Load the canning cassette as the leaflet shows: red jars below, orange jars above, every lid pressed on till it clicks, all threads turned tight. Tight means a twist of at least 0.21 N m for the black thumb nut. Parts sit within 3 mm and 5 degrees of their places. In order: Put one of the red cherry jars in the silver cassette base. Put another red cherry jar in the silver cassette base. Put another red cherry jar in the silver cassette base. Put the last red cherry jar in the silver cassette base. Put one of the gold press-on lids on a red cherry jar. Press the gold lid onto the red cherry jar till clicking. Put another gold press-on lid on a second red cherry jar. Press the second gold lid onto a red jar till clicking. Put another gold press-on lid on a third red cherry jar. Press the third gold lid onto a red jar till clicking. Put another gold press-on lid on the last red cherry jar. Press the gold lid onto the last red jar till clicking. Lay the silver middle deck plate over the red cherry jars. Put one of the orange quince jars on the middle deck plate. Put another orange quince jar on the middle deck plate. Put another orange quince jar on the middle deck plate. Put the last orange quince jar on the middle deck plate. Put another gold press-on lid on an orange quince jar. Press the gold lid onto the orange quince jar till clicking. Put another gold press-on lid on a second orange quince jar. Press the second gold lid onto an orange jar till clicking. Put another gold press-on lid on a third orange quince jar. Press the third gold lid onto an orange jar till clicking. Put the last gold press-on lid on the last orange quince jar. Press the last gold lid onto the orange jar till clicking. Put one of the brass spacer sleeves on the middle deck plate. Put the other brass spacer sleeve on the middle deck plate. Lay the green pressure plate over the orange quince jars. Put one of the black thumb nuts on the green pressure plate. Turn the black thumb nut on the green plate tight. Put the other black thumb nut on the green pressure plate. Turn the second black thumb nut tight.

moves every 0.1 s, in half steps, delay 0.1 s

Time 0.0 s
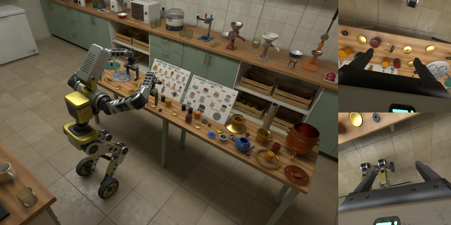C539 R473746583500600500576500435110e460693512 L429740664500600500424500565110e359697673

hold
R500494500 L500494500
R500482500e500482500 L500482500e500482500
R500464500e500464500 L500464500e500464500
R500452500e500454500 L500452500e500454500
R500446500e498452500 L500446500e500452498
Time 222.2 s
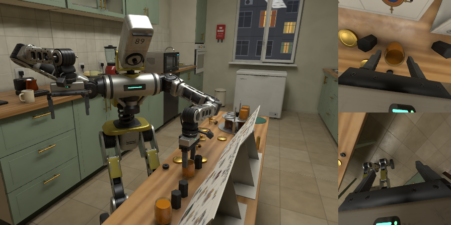C517 R409568458500600500410500457110e349515497 L525629475500600500452500412071e557580539

L498518499
L500506500
hold
L500500500500500500460
L500500500500500500460
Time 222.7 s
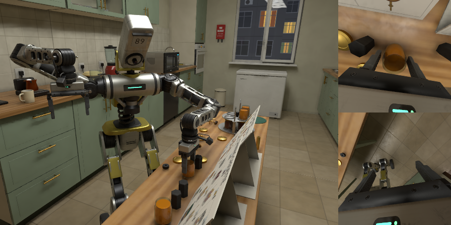C517 R409568458500600500410500457110e349515497 L525632475500600500452500412068e557581539

L500500500500500500460
L500500500500500500490
L500500500500500500490
L500500500500500500490
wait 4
L500472500
L500444500
L504414506
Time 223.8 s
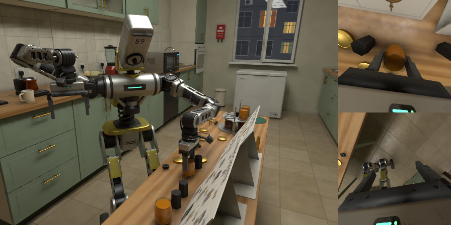C517 R409568457500600500410500457110e349515497 L525627475500600500452500412057e557579538

L511400516
L527400534e534438524
L539414555e546430547
L550434571e550442571
L557454582e546462585
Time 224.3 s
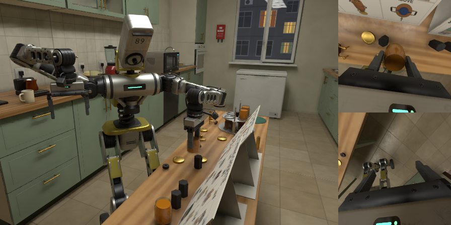C517 R409568457500600500410500456110e349514497 L532604486500600500452500412057e567564547

L562466588
L563468590
L563468590
L563470590
L565470591
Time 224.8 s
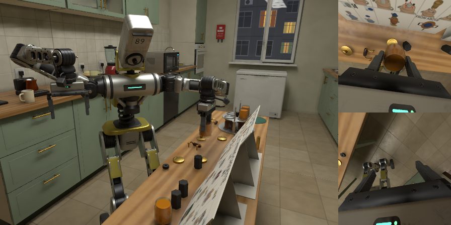C517 R409568457500600500410500457110e349515497 L549595509500600500452500412057e575559574

L563472590
L560472591
L560474591
L560474593
L557476595
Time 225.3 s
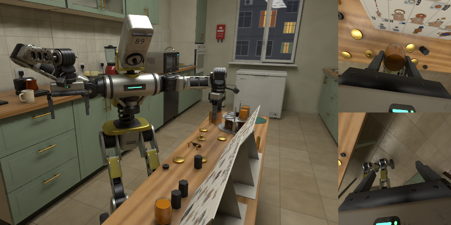C517 R409568458500600500410500457110e349515497 L566588533500600500452500413057e572555602

L555478596
L553478595
L552480597
L552482599500500500500
L549484600e443472572
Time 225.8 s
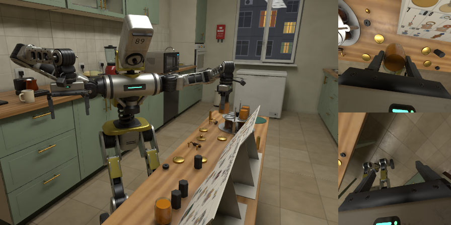C517 R409568458500600500410500457110e349515497 L580583559500600500452500413057e560550625

L547486600e439456564
L545488601e436444555
L544488603e439450543
L543490605e448472536
L542492604e459492529
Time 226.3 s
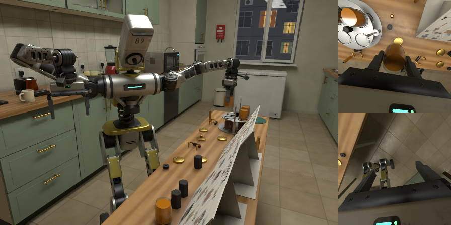C517 R409568458500600500410500457110e349514497 L592581587500600500452500413057e545539639

L539494605e464482520
L537494605e466474514
L537494605
L539496605
L539498605
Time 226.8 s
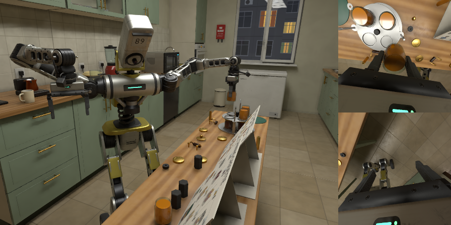C517 R409568458500600500410500457110e349515497 L603579615500600500452499412057e537536643

L538502603
L534520595
L531540584
L520552553
L510550522
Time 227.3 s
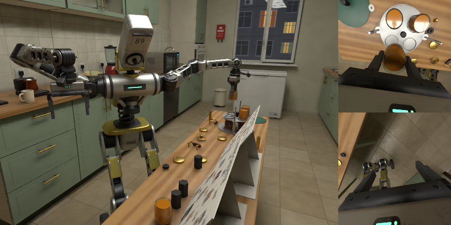C517 R409568458500600500410500456110e349515497 L611587638500600499452499412057e539539642

L503530503
hold
hold
hold
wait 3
L500522500
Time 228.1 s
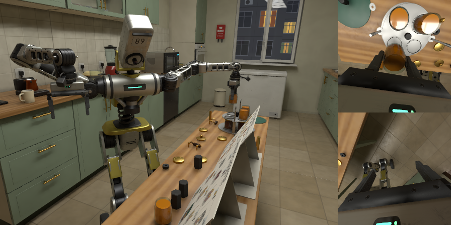C517 R409568458500600500410500457110e349515497 L611591638500600500452500413057e540540642

L500546500e503524505
L501564498
L501568498
L500554500
L500536500
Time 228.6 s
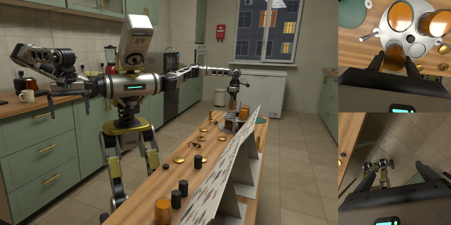C517 R409568458500600500410500456110e349515497 L612605638500600500452500412057e540546643

L500526500
L498522499500500500511
L500512500
hold
hold
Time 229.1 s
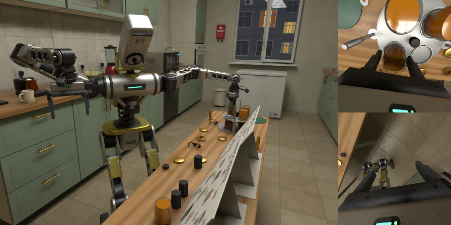C517 R409568458500600500410500457110e349515497 L612611638500600500452500412068e540547643

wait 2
L500476500
L500448500
L498420499e496476499
L498406493500500500503e497474497
L492414468e497474497
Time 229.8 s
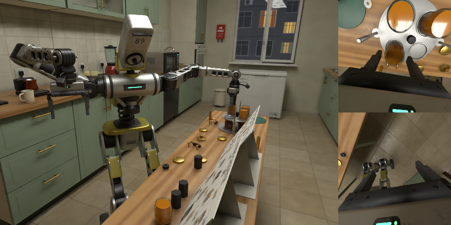C517 R409568458500600500410500457110e349515497 L612598638500600500452500413070e540542643

L485436438e499480497
L480466413
L478488400
L476500395
L476502395
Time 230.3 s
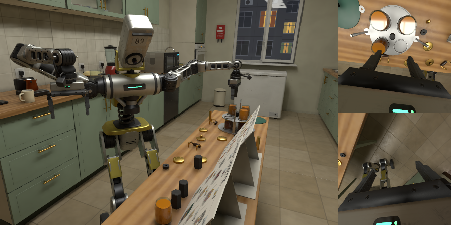C517 R409568458500600500410500457110e349514497 L607586618500600500452500412071e540538642

L477500396
L476500395
L476500393e535512478
L476500395
L477500396
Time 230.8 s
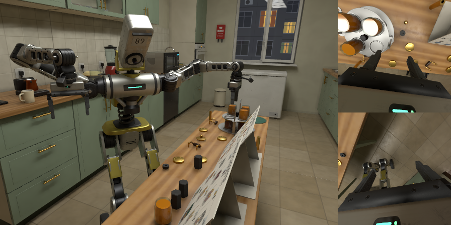C517 R409568458500600500410500457110e349515497 L600587590500600500452500412071e548540637

L476502395
L476500395
L477500396
L477500396
L476500395
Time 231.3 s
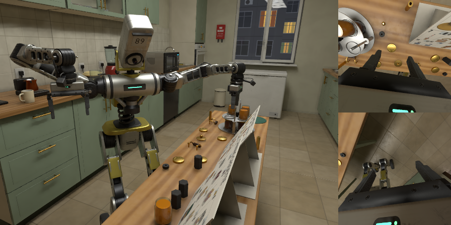C517 R409568458500600500410500457110e349515497 L594587562500600500452500412071e561545623

L476502395
L476502395
L477500396
L476500393e532548390
L476500395e522526396
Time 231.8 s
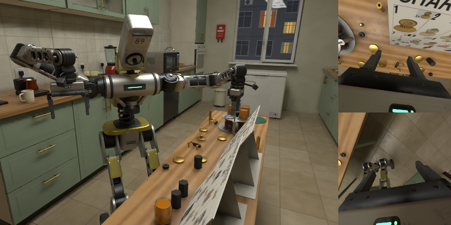C517 R409568458500600500410500456110e349514497 L587587534500600500452500412071e573559597

L476500395e514504401
L477500398e507494403
L477500402e502480412
L482500420e497480432
L487500443e497482453
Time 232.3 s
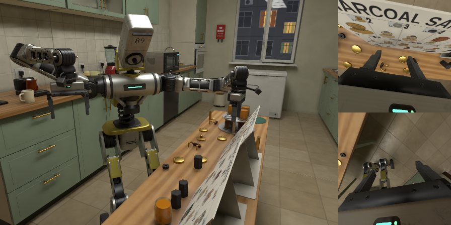C517 R409568457500600500410500457110e349514497 L581587507500600501452501412071e575557572

L492502472e499486479
L499500491e499494496
hold
hold
L500500500500502500500 B500500499
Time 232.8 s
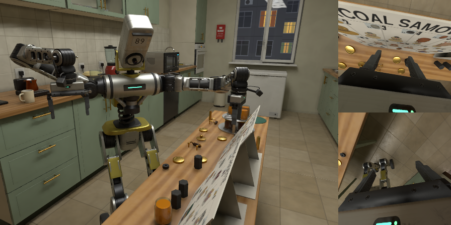C517 R409568458500600500410500456110e349515497 L580587502500600500452500412071e574556570

B500500494
B500500485
B500500474
L498500499 B500500463
R497500501 B500500453
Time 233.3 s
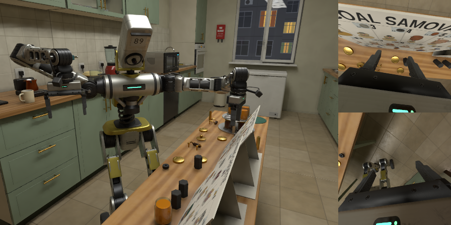C517 R403568460500600500408500462110e344515504 L576587495500600500446500416071e574556560

L498500499 B500500444
L498500499 B500500437
L499500497 B500500430
B500500425
B500500422
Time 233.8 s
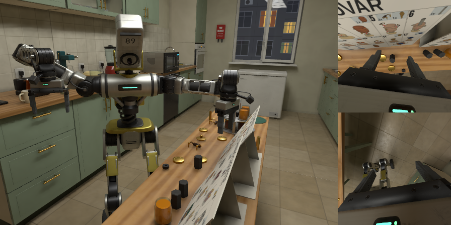C517 R379568472500600500401500483110e331515531 L555587466500600500428500430071e568556529

B500500420
R499500502 B500500420
B500500421
B500500424
B500500428
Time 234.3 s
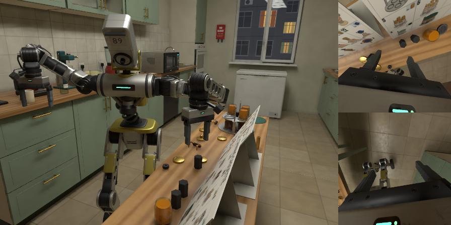C517 R354568496500600500401500513110e325515566 L521587439500600500411500454071e552556495

B500500434
R501500498 B500500441
B500500449
L502500501 B500500458
B500500468
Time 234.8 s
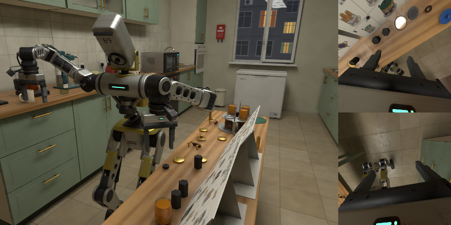C517 R340568518500600500406500535110e327515590 L490587425500600500403500475071e534556475

L502500501 B500500479
R501500498 L502500501 B500500491
L504500501
hold
hold
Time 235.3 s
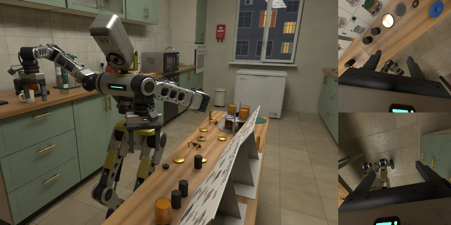C517 R338568523500600500408500539110e328515594 L484587423500600500402500480071e531556472

R500500500 L498500499
hold
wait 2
Re500500500 L516492482e500486500
L536488461e498482499
L552504443e493488496
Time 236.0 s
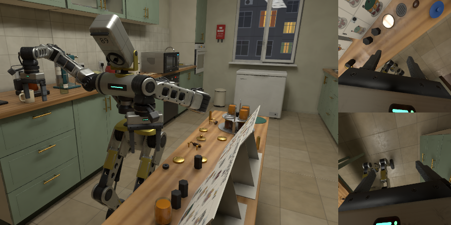C517 R338568523500600500408500539110e328514594 L486585420500600500402500480071e531554471

L557532437
L550564443
L537590459
L523606474
L513606485
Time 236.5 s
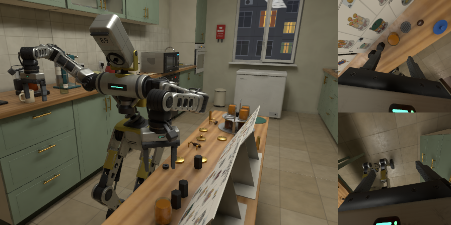C517 R338568523500600500408500539110e328515594 L498600407500600501402500480071e529558471

L506586494
L501560498
L500532500
hold
hold
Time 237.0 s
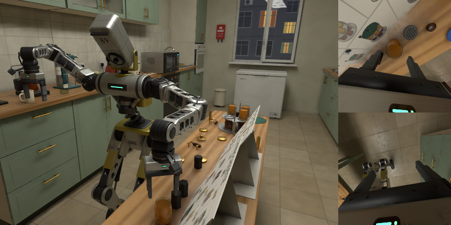C517 R338568523500600500408500539110e328515594 L499617406500600500402500480071e530563471

hold
hold
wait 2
L500520500
L500540500
L500556500
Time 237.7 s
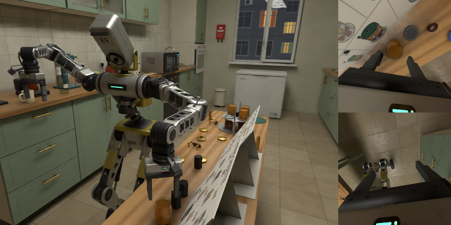C517 R338568523500600500408500539110e328515594 L499621406500600500402500480071e529565471

L500560500
L500552500
L500538500
L500520500
hold
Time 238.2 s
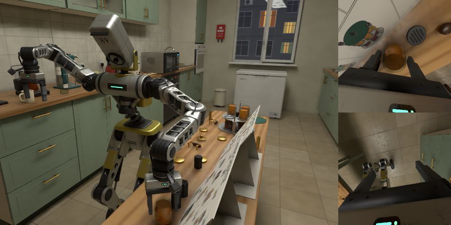C517 R338568523500600500408500539110e328515594 L499632406500600500402500480071e528569471

hold
L500500500500500500460
L500500500500500500460
L500500500500500500460
L500500500500500500490
L500500500500500500490
L500500500500500500490
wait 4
L500474500
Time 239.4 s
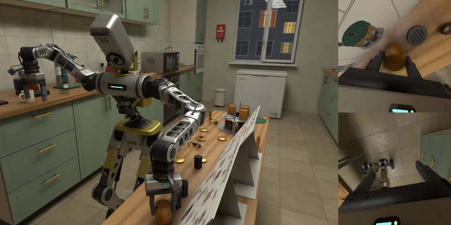C517 R338568523500600500408500539110e328515594 L499633406500600500402500480057e528569471

L498444499
L493414502
L484400510
L467400518
L448410529
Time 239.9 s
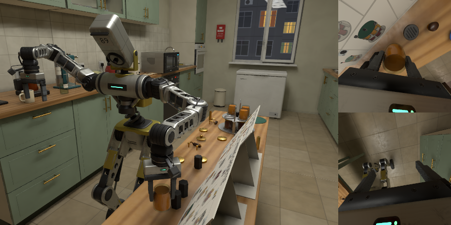C517 R338568523500600500408500539110e328515594 L497614407500600500402500480057e530562471

L431428538
L418444545
L410456548e477486486
L408460550e473482485
L407462552e466488482
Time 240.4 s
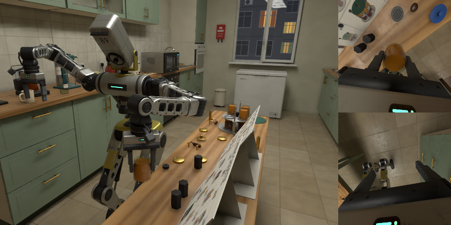C517 R338568523500600500408500539110e328514594 L477598418500600500402500480057e525557468

L409462552e460488481
L408462550e454480479
Re500496500 L408462550e451466482
L408462550e450456486
L410462548e442460485
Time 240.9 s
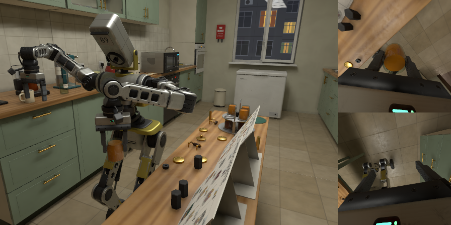C517 R338568523500600500408500539110e329515594 L452588432500600500402500480057e513550463

L412460549e440452491
L415462548e441458493
L431472538e449476496
L449478527
L475488513
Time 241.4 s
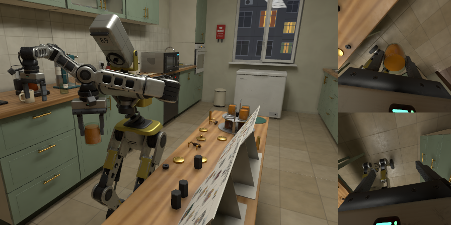C517 R338568523500600500408500539110e329514594 L431580444500600500402500480057e498542461

hold
L500498500
hold
hold
B496500500
B488500500
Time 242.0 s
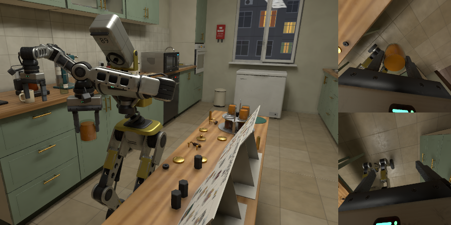C517 R338568523500600500408500539110e329514595 L429579445500600500402500480057e497541462

B478500500
B469500500
B461500499
B454500499
B447500499
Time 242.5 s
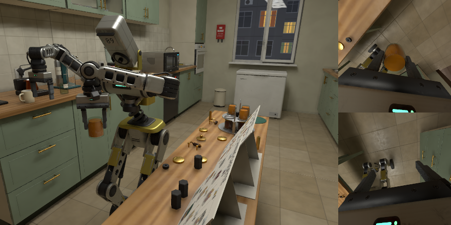C517 R344569537500600500408500540110e336514611 L435579458500600500402500480057e504542478

B442500500
B437500500
B433500499
B431500499
B429500499
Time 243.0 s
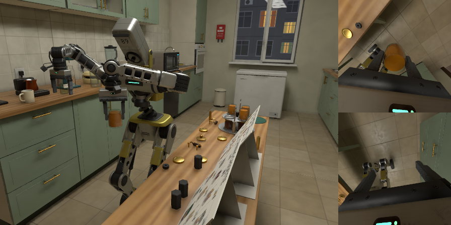C517 R357568567500600500408500540110e349514642 L448579489500600500402500480057e517542509

B429500499
B430500499
B432500499
B435500500
B439500500
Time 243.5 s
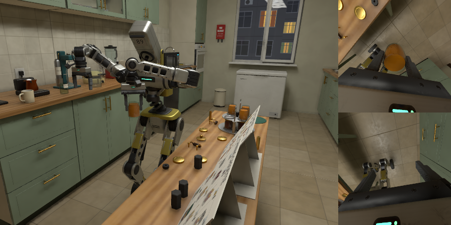C517 R372568602500600500408500540110e364514677 L462579523500600500402500481057e531542543

B445500499
B451500499
B458500499
B465500500
B474500500
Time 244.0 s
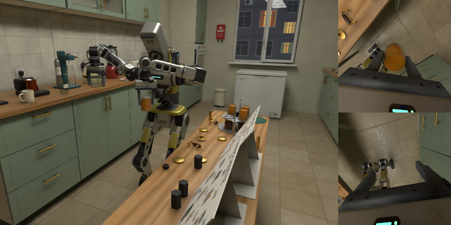C517 R382568627500600500408500540110e374514700 L473579548500600500402500481057e541542565

B483500500
B492500500
B498500503
B500500509
B500500517
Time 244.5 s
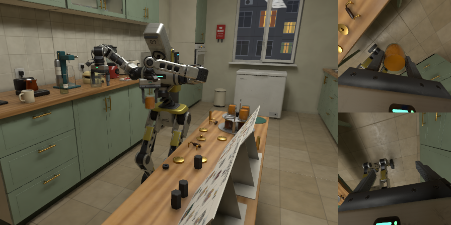C517 R385568632500600500408500540110e376514703 L476579554500600500402500480057e544542570

B500500526
L502498501 B500500535
R501500498 B499500543
B499500549
L502498501 B500500556
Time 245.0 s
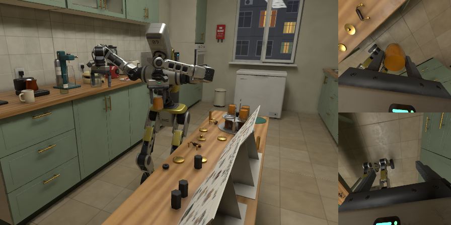C517 R391568619500600500404500528110e373514687 L491579552500600500405500468057e558542578

B500500562
R501500498 B500500568
L502498501 B500500573
B500500577
B500500580
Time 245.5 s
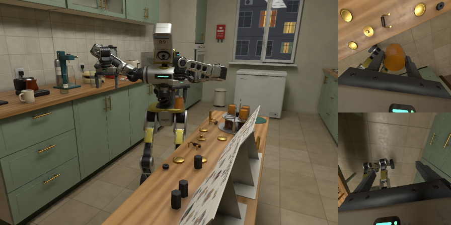C517 R409568596500600500400500504110e375514656 L522579556500600500416500446057e582542599

B500500582
R502500501 B500500583
B500500584
B500500584
B500500583
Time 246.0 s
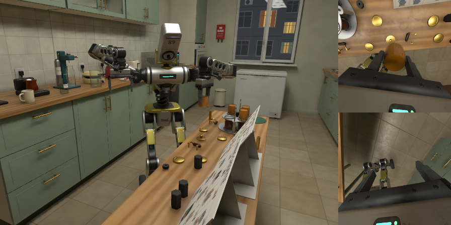C517 R438568574500600500404500473110e387514621 L557579571500600500436500423057e601542630

B500500580
B500500577
B500500574
B500500570
R498500499 B500500564
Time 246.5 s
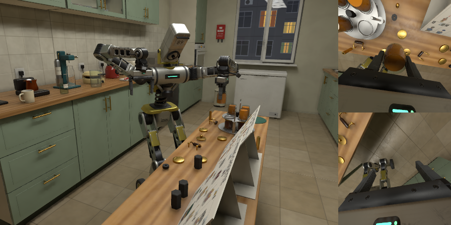C517 R469568563500600500415500447110e407514593 L585579594500600500461500408057e610542662

B500500558
B500500551
L498498499 B500500544
R497500501 B500500536
B500500528
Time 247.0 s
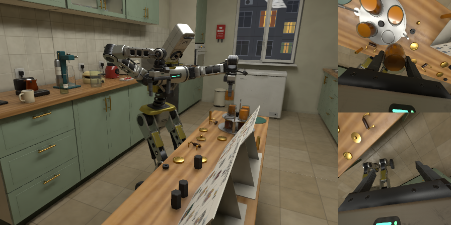C517 R492568560500600500427500431110e423514579 L599579613500600500480500402057e611542684

B500500520
B500500512
R498500499 L499498497
hold
hold
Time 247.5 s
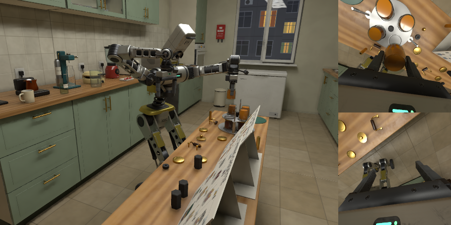C517 R497568561500600500431500428110e427514577 L602579619500600500485500401057e610542688

hold
L501524498
L501550498
L503560499
L503550499
